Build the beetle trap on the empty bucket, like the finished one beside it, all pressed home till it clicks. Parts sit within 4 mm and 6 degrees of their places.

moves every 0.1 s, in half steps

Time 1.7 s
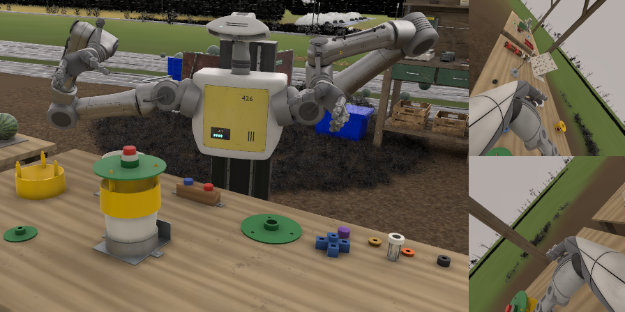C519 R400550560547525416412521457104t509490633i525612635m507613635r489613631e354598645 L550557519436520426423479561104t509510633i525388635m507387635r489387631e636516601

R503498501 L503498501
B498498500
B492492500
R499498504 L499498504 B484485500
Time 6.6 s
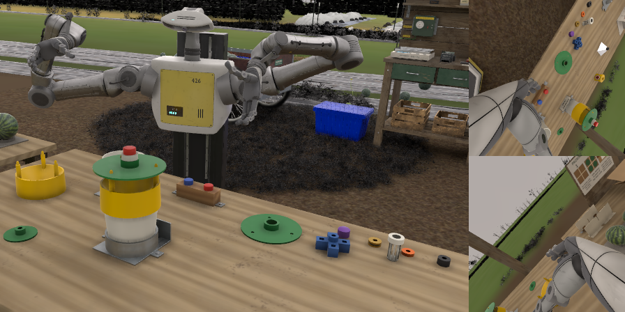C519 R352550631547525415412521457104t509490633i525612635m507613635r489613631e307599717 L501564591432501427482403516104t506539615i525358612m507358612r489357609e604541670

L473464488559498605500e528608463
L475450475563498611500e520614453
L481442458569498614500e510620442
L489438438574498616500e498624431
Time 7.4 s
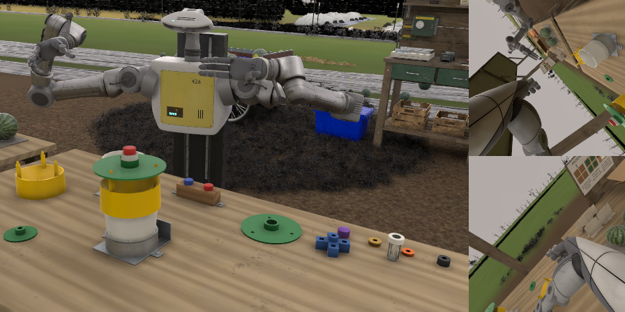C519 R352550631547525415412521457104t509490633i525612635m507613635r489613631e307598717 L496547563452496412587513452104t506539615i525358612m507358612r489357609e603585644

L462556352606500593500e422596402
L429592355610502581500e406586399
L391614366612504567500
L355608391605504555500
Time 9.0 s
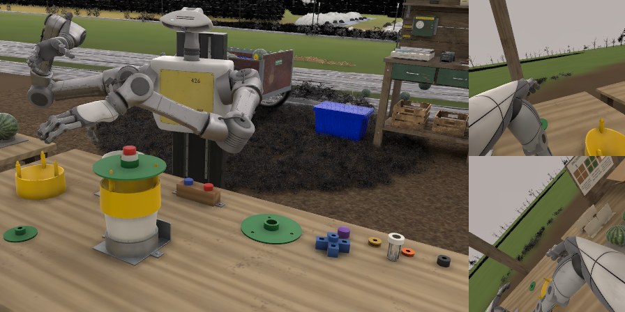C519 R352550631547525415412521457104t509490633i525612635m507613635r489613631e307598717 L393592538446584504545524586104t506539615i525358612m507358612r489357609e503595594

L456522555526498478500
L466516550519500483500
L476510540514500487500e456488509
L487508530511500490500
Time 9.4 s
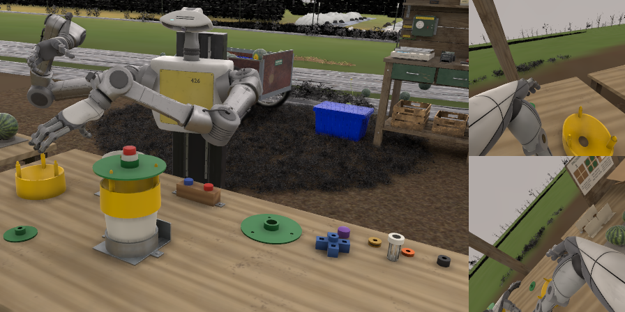C519 R352550631547525415412521457104t509490633i525612635m507613635r489613631e307598717 L385596548458589518546504589104t506539615i525358612m507358612r489357609e493591595

L493502517506500494500
L499498509
L501498504500500500500
hold
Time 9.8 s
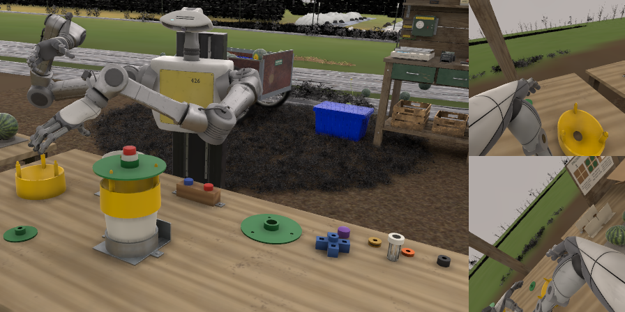C519 R352550631547525415412521457104t509490633i525612635m507613635r489613631e307598717 L384597551460590520546500589104t506539615i525358612m507358612r489357609e491590596

hold
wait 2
L503496503
L505494502
hold
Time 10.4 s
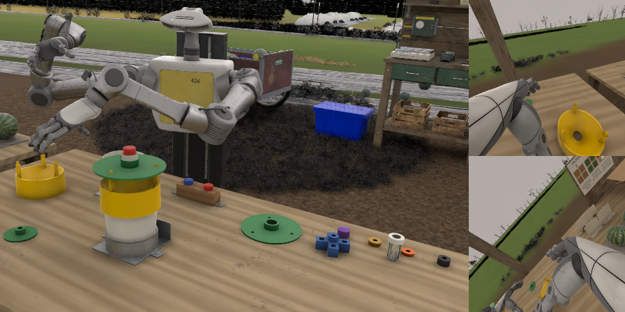C519 R352550631547525415412521457104t509490633i525612635m507613635r489613631e307598717 L384597551460589520546500589104t506539615i525358612m507358612r489357609e491590596

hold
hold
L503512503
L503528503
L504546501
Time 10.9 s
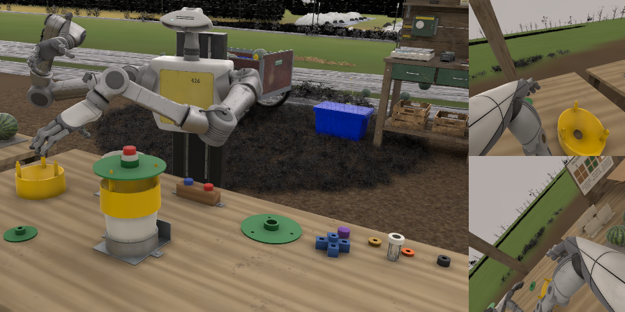C519 R352550631547525415412521457104t509490633i525612635m507613635r489613631e307598717 L384600551460590520546500589104t506539615i525358612m507358612r489357609e491592596

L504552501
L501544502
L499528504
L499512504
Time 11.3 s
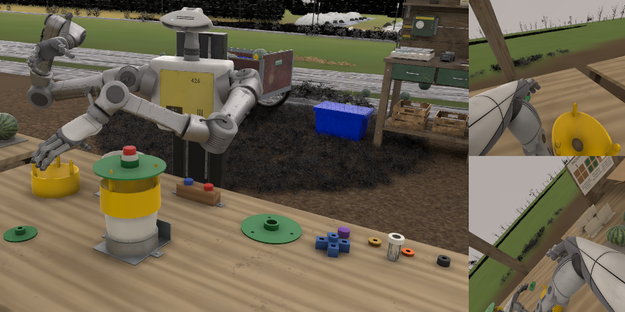C519 R352550631547525415412521457104t509490633i525612635m507613635r489613631e307598717 L384609551460589520546500589104t506539615i525358612m507358612r489357609e492598597

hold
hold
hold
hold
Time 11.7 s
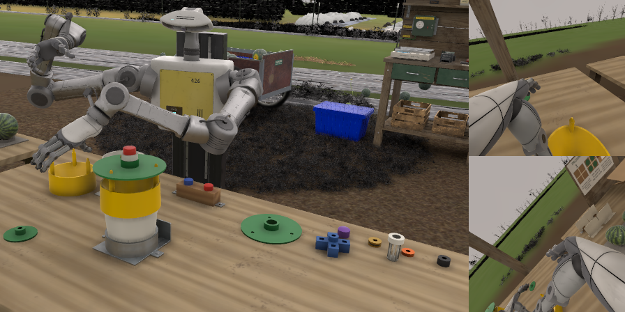C519 R352550631547525415412521457104t509490633i525612635m507613635r489613631e307598717 L384609551460589520546500589104t506539615i525358612m507358612r489357609e492598597

hold
L520492508500496500500
L537486515500494500500
L557488525500492500500
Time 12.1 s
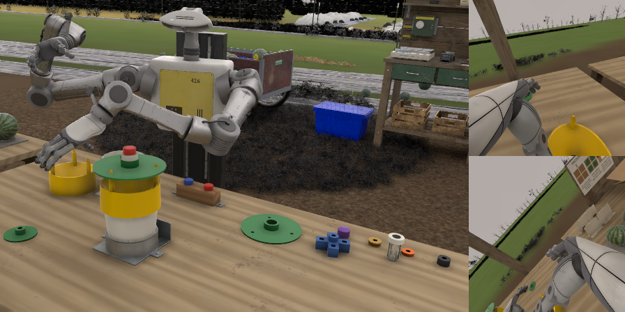C519 R352550631547525415412521457104t509490633i525612635m507613635r489613631e307598717 L388608552460589519543500590104t506539615i525358612m507358612r489357609e495600597

L565494531500492500500
L555502526499494498500
L534506518501496497500
L515504512
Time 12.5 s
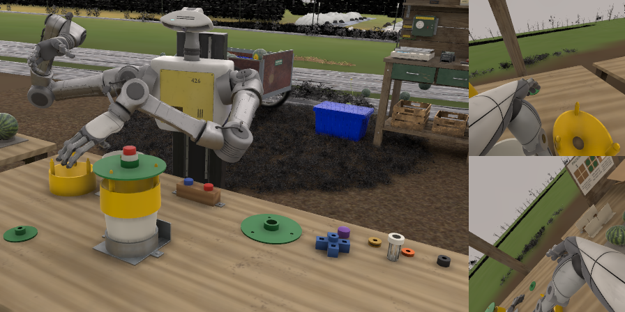C519 R352550631547525415412521457104t509490633i525612635m507613635r489613631e307598717 L398608557459590517539501592104t506539615i525358612m507358612r489357609e504605597

hold
hold
L503498501
hold
hold
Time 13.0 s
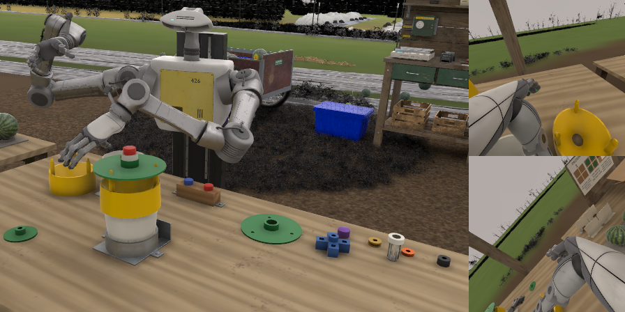C519 R352550631547525415412521457104t509490633i525612635m507613635r489613631e307598717 L398609557460590517539500592104t506539615i525358612m507358612r489357609e505605597

L493502511
L482508521500498500500
L466518537501496502500
L455528549499494503500e468520513
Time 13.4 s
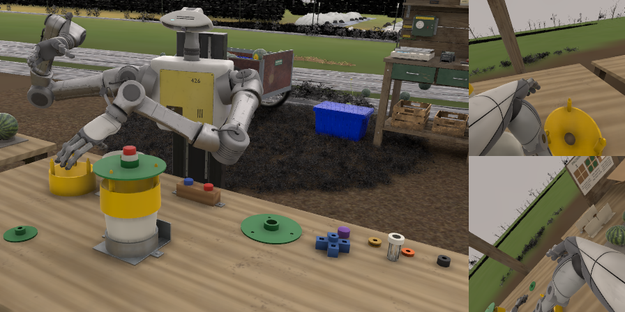C519 R352550631547525415412521457104t509490633i525612635m507613635r489613631e307598717 L393612563459589517537500593104t506539615i525358612m507358612r489357609e502607598

L451542548498494501500
L456550538500494500500e472516512
L468550524e487504505
L477542514e492504503
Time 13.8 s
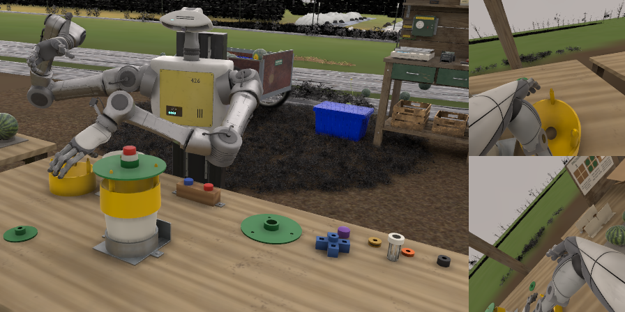C519 R352550631547525415412521457104t509490633i525612635m507613635r489613631e307598717 L385622569458590515534500594104t506539615i525358612m507358612r489357609e497610600

L486532507e491508505
L491524505
L497510503
hold
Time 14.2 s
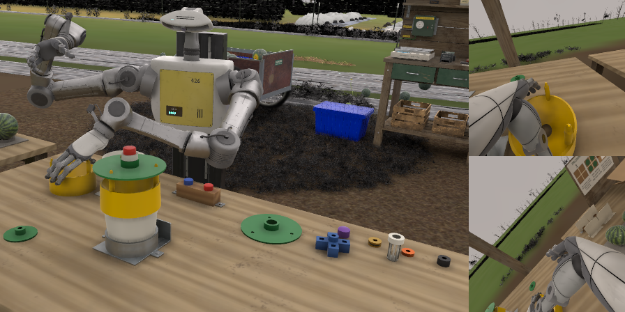C519 R352550631547525415412521457104t509490633i525612635m507613635r489613631e307598717 L382626570458589515534500594104t506539615i525358612m507358612r489357609e496611601

L503498501
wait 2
Lt500497502i500504504m500503504r500505504
Lt500495503i500506505m500505505r500506505
Lt501494504i500506505m500505505r500506505
Lt500495505i500505505m500505505r500505505
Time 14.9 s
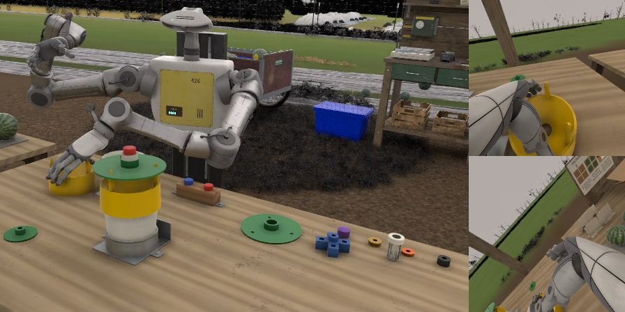C519 R352550631547525415412521457104t509490633i525612635m507613635r489613631e307598717 L382626570458589515534500594104t506534618i525363617m507362617r489362613e496612601

Lt500499501i500504504m500505504r500504504
Lt500502498i500505504m500505504r500505504
Li500506504m500505504r500505504
Lt500501499i500505504m500504504r500505504
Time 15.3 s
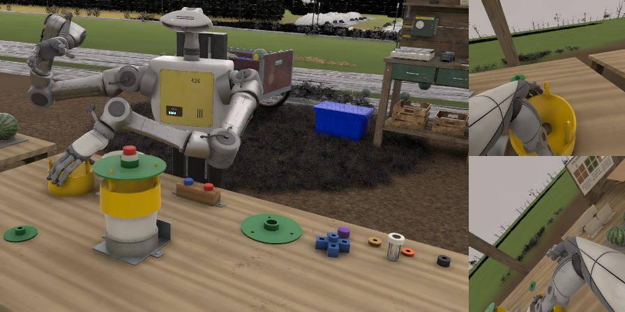C519 R352550631547525415412521457104t509490633i525612635m507613635r489613631e307598717 L382626570458589515534500594104t506535618i525369622m507368622r489368619e496612601

Li500504504m500505504r500505504
Li500504503m500505504r500505504
Li500505504m500503502r500505504
Li500505504m500500499r500505504
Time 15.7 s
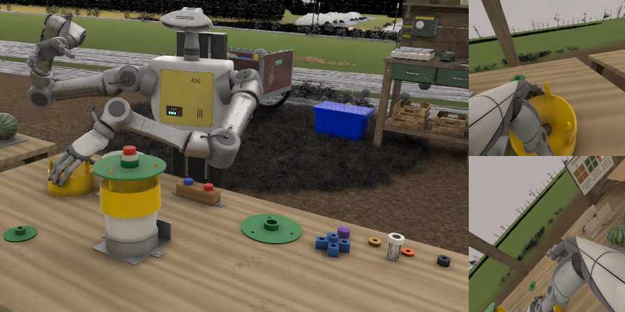C519 R352550631547525415412521457104t509490633i525612635m507613635r489613631e307598717 L382626570458589515534500594104t506535618i525374627m507373627r489375624e496612601

Li500501500m500501500r500505503
Lt499491506i500506502m500505502
Lt498480511i499513503m500509503r500505502
Lt498472514i499518505m500511503r500506502
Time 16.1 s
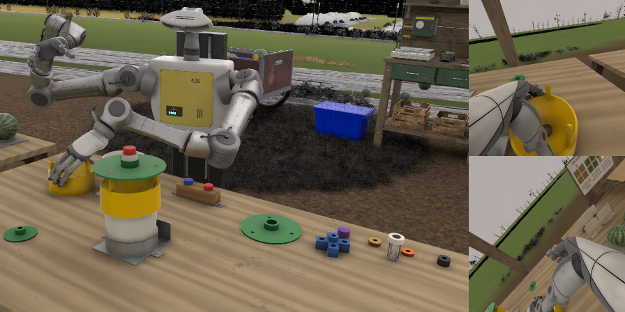C519 R352550631547525415412521457104t509490633i525612635m507613635r489613631e307598717 L382626570458589515534500594104t506529624i525379629m507376627r489378627e496611601

Lt497475509r500506502
Lt497475508i499520506m500514504r500507502
L503492501t496476508i499521506m500515504
L501478502t496476508
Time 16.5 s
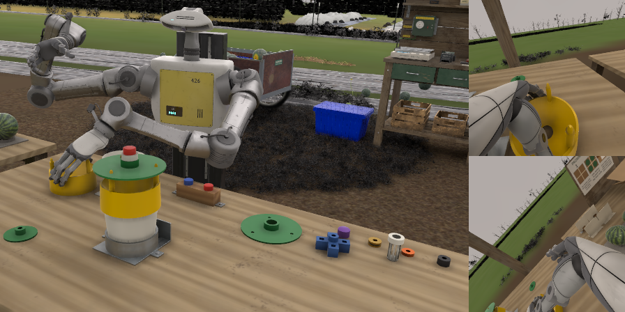C519 R352550631547525415412521457104t509490633i525612635m507613635r489613631e307598717 L383625570458590515534500594104t507527626i526382630m507379629r489382628e496611601

L501462502t496473509i498519505m500512503
L501446504t496472510i498517505r500504501
L503444503t496471510
L503456501t497471510m500510502
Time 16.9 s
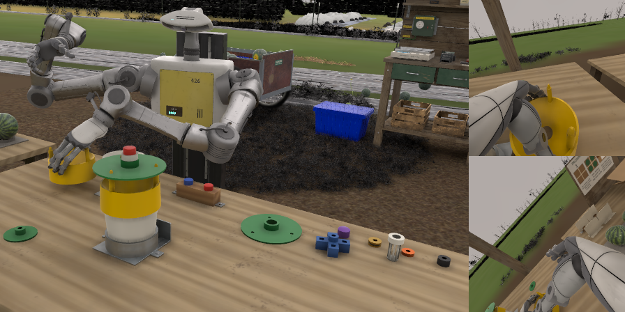C519 R352550631547525415412521457104t509490633i525612635m507613635r489613631e307598717 L382616570458589515534500594104t507529624i525382631m507379630r489382628e495607599

L503474501t497471510
Lt496472510
L503494501t496473509i498518504m500511502
Lt496473509
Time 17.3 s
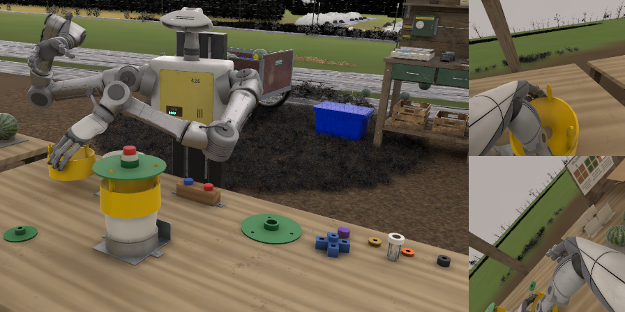C519 R352550631547525415412521457104t509490633i525612635m507613635r489613631e307598717 L382614570458589515534500594104t507528625i525382631m506379630r489382628e494605599

Lt496473509
L503486501t496473509r500505502
L503464501500498500500t496474509
L507438502498496501500t495474509
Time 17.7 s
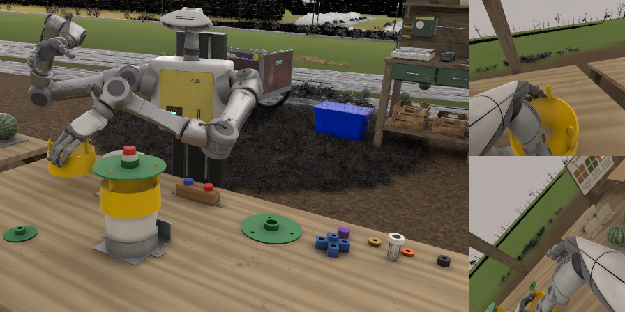C519 R352550631547525415412521457104t509490633i525612635m507613635r489613631e307598717 L382609570458589515533500594104t507528625i525383631m506380630r489382629e493603598

L513414502498494501500t495474509r501506502e494448487
L523400499498494501500t495473509i499517504m500510502e499440485
L534398499501494502500t495473510e506440485
L551406495501492502500t495473509r500506502
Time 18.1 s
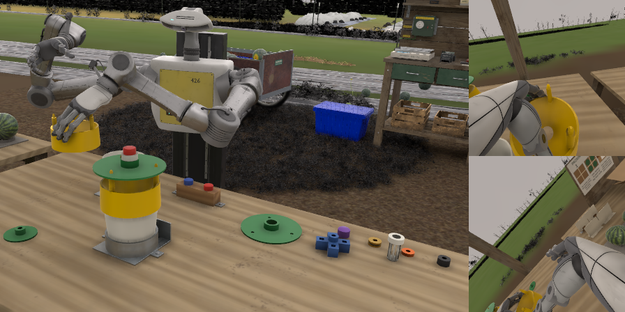C519 R352550631547525415412521457104t509490633i525612635m507613635r489613631e307598717 L388590569456589512528501596104t507528625i525383631m506380630r489383629e494592595

L569420491498492501500t495473509
L585440490498492501500t495474509r500507502
L597462488501492502500t495474508r501508502
L606484487501492502500t495474509
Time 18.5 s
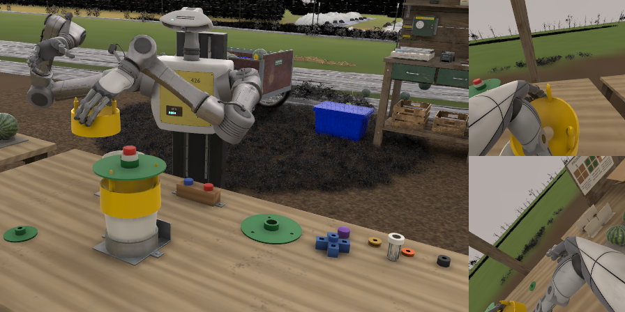C519 R352550631547525415412521457104t509490633i525612635m507613635r489613631e307598717 L405579567454589509522502598104t507528625i525383631m506380631r489383629e504588593

L607500487500492500500t495474509
L607512487500492500500t494475508i498517504e587526502
L607520487500492500500t495474509r500507502e591530507
L606526487500492500500t494474509e593532513
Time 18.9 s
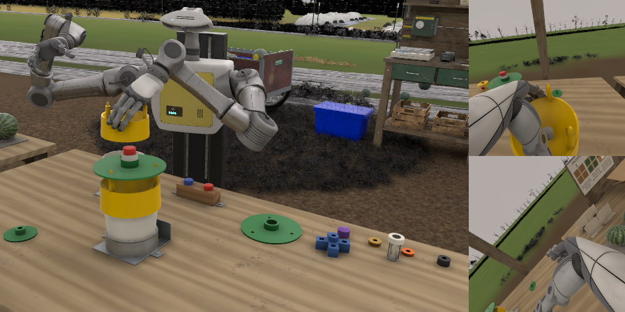C519 R352550631547525415412521457104t509490633i525612635m507613635r489613631e307598717 L427582563453588505516503599104t507528625i525383631m506380631r489383630e522593593

L606530487500492500500t494475508e589538518
L597530488500492500500t494474509m501509501e584536522
L585528488500494500500t494474509
L567520492500496500500t494475509r501508502
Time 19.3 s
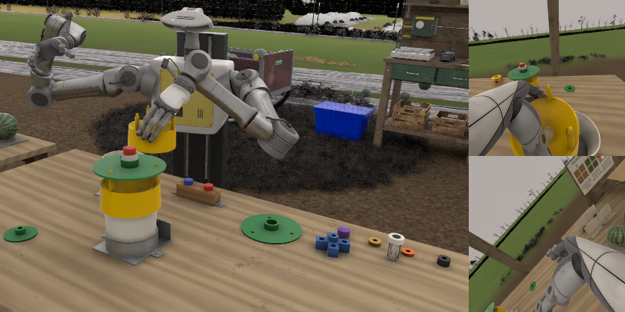C519 R352550631547525415412521457104t509490633i525612635m507613635r489613631e307598717 L446587561452588502511503599104t506529625i525384632m507381631r489384630e540600597

L549514494t494474509r501507502
L529508499t494473509
L513504500t494473509m500508501
Lt494474509m500509501
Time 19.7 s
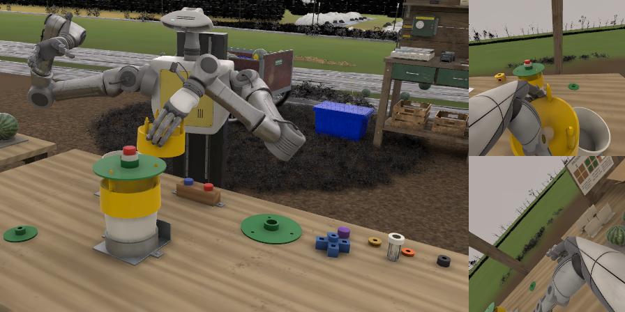C519 R352550631547525415412521457104t509490633i525612635m507613635r489613631e307599717 L451589560452588502511503599104t507528625i525384632m507380631r489383630e546602600

Lt494475508
Lt494475508
Lt494475509r500506502
Lt494476508i498517504
Lt494475508
Lt494474509r501504501
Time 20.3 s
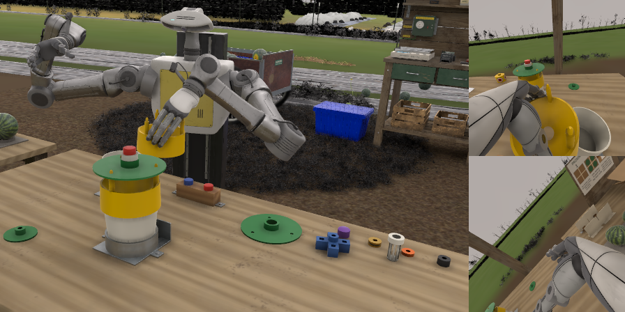C519 R352550631547525415412521457104t509490633i525612635m507613635r489613631e307599717 L451589560452588502511503599104t507528625i525383632m507380631r489383630e546602600

L494496502t493476508
L479496505t493476508
L454498507499498498500t493475508
L425502509497498497500t493475508
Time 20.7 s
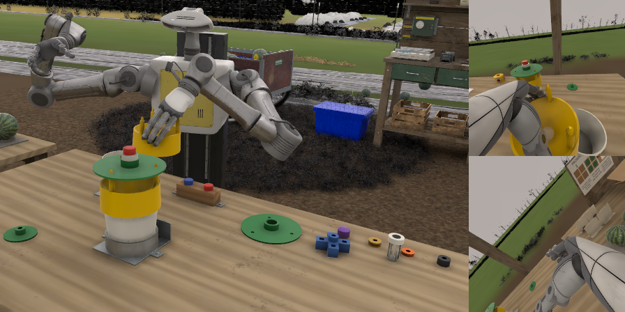C519 R352550631547525415412521457104t509490633i525612635m507613635r489613631e307598717 L446589560453588502510503599104t507528625i525383632m507380631r489383630e541601598

L408504510497500497500t493476508r500505501
L406510511497500497500t493477508i499518504
L425516509t493477508r500506501
L448522507497500499500t493476508
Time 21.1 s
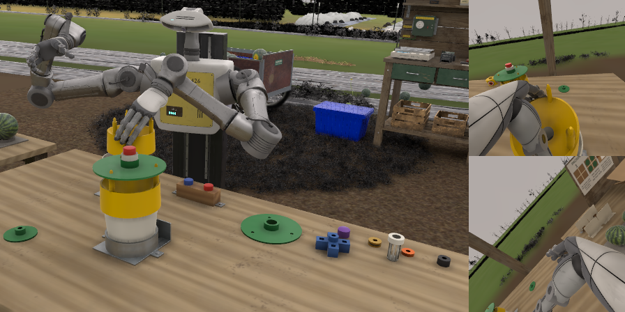C519 R352550631547525415412521457104t509490633i525612635m507613635r489613631e307598717 L427592562455589500510505599104t506529624i525384632m507381631r489384630e525600595

L472524505t493475509i498516504r501506502
L491522503t493475509r501507502
L501520502t493475509i498517504
L503518501t493475509r500504501
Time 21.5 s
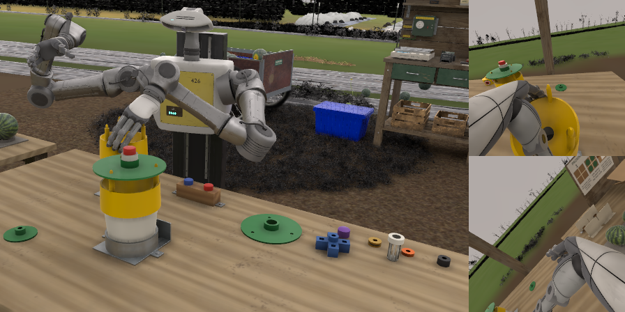C519 R352550631547525415412521457104t509490633i525612635m507613635r489613631e307598717 L423597562456590500510505599104t506530624i525384632m507381631r489384630e523603595

L503514501t493474509
Lt493475509r500505501
Lt493475508
Lt493476508r501506502
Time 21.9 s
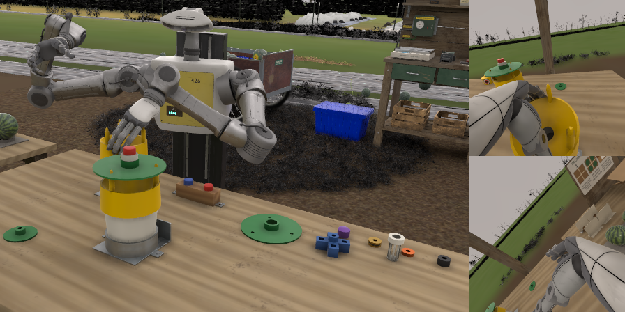C519 R352550631547525415412521457104t509490633i525612635m507613635r489613631e307598717 L423599562455590500510505599104t507528625i525384632m507381631r489383630e523604596

Lt493476508r501507502
Lt493477508
L503500503t493477508r500505501
L503508503t493476508r500504501
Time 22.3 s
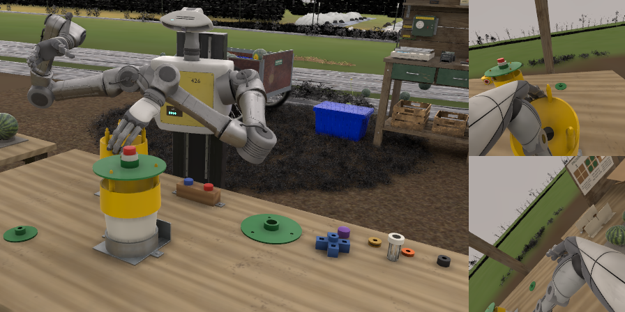C519 R352550631547525415412521457104t509490633i525612635m507613635r489613631e307598717 L423599562455589500510505599104t506529624i525384632m507381631r489384630e523604596

L503520501t493476508
L503528501t493476508r501506501
L503536501t493477508r500507502
L500544500t498468511i498517504m499510502r499506501
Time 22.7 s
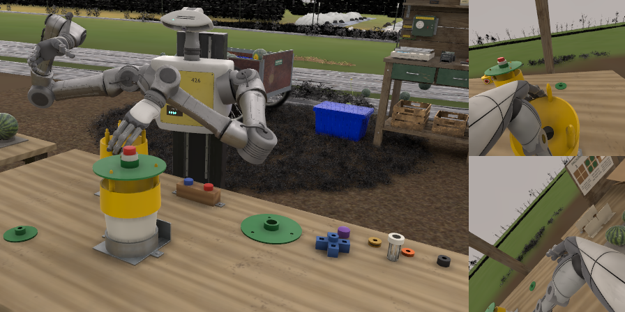C519 R352550632547525415412521457104t509490633i525612635m507613635r489613631e307598717 L423600562455589500510505599104t507528625i527383631m508380630r490383630e523605596

L500550500t498468511
Lt498467511
Lt499466512r499506502
Lt498467511r499506502
Lt498467511
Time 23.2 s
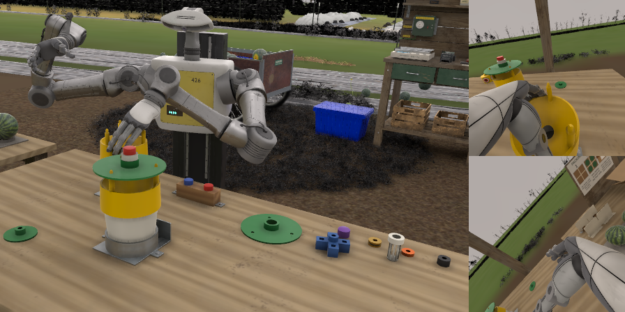C519 R352550632547525415412521457104t509490633i525612635m507613635r489613631e307599717 L424600563456590501510504599104t506529625i528382631m508379630r490382629e523605596

Lt498467511
L499542498t498467511
L499528498t498467511e508514506
L499516498t499484507i498509503m499505501r500503501
L500506500t500501500i501500500m501500500r501500500
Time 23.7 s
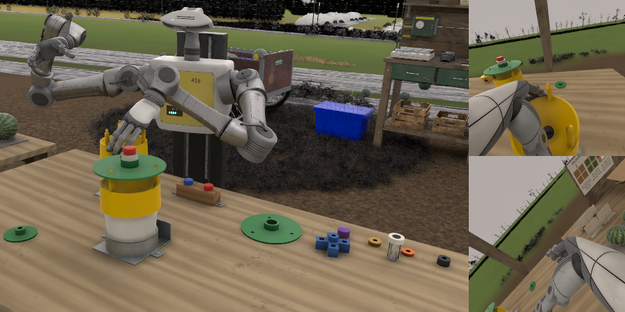C519 R352550631547525415412521457104t509490633i525612635m507613635r489613631e307598717 L423600562456590501510504599104t506529624i527382631m508379630r490382629e523604596

L500500500t500501499i500499500m500499500r500499499
Li500499499m500499499r500499499
L504494501i500501500m500501500
L513480502t500497501m500500499
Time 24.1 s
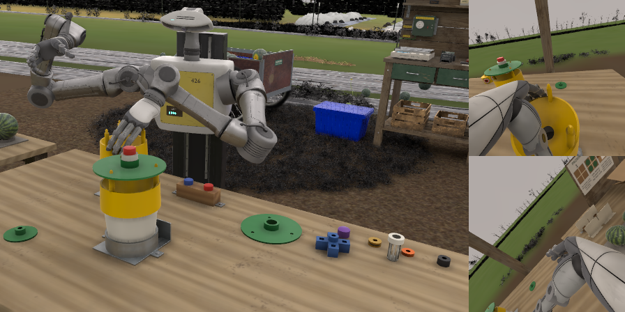C519 R352550631547525415412521457104t509490633i525612635m507613635r489613631e307598717 L424599562456590501510504599104t506530624i528381630m508378630r490381628e523604596

L523458500t500500497i500496497m500496497r500496498
L535434503t500508492i499489492m500489492r500490494
L539422504t499515490i498483487m499486489r499487490
L539426502i498483486m499488489r499482484
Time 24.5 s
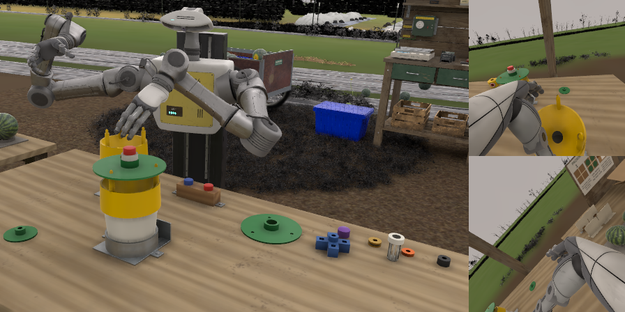C519 R352550631547525415412521457104t509490633i525612635m507613635r489613631e307598717 L430586562455589500510505599104t506534620i526367620m507366620r489369620e526598594

L530440502i498488490m499490491
L523458500t500503496i499494494r500491492
L513476502m500496497r500496496
L507490502i500499499
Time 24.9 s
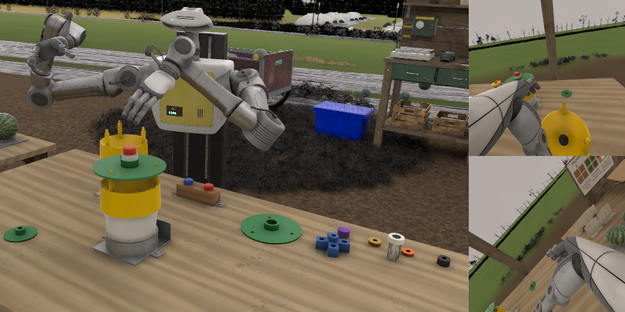C519 R352550631547525415412521457104t509490633i525612635m507613635r489613631e307598717 L434578562455589500510505599104t506538615i525358612m507358613r489357608e528592593

Lt500501499
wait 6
L503500501
hold
hold
hold
Lt500500501i499501502m500501501
Lt501495505i497507509m499516507r499510506
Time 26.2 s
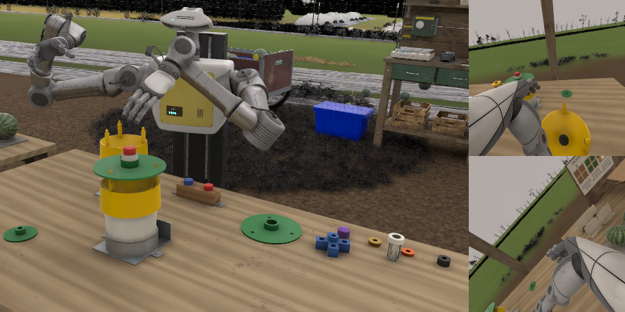C519 R352550631547525415412521457104t509490633i525612635m507613635r489613631e307598717 L434578562455590500510505599104t506539615i525358612m507357612r489356608e528592593

Lt502484512i494516516m498560506r498548514
Lt502477515i493523518m499585480r499586493
Lt502479512i494524514m501569462r501581461
Lt502486506m502533465r502546453
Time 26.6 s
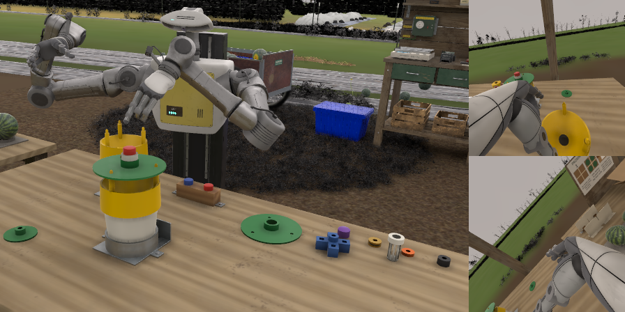C519 R352550631547525415412521457104t509490633i525612635m507613635r489613631e307598717 L434578562455590500510505599088t508517631i517381632m505444597r487444601e528592593

Li499507503
Lm500502494r501502491
Lr500500497
Lm500500499r500500498
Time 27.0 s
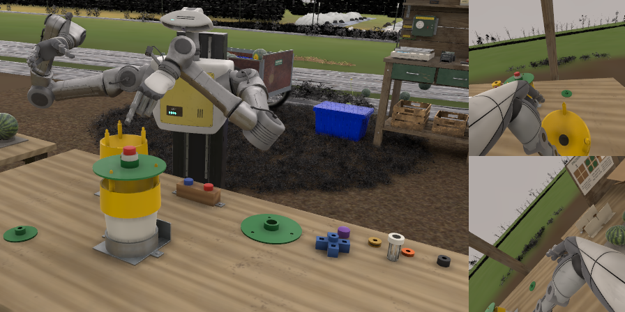C519 R352550631547525415412521457104t509490633i525612635m507613635r489613631e307598717 L434578562455590500510505599073t509510633i516388634m506453580r489456572e528592593

L511496501500498500500t501493501i500503501
L528488497501494502500t502490501i500506501e522490501
L554490490499488504500t502488501i500509501e538502506
L583500484498480505500t502489500i500510500e560516513
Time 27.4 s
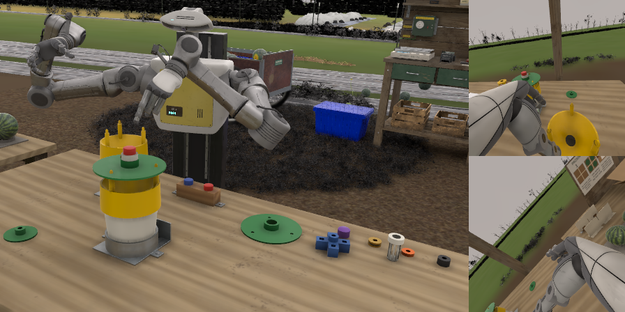C519 R352550631547525415412521457104t509490633i525612635m507613635r489613631e307598717 L441577560454589497504506600057t511498634i516397636m507453580r489457571e532592594

L601514480498474507500t502490500i500510500e590512522
L607522480496472508500t501494500i500510500e603506530
L607528480496470508500t501494500i500504500e594516535
L605532481496468508500i500504500
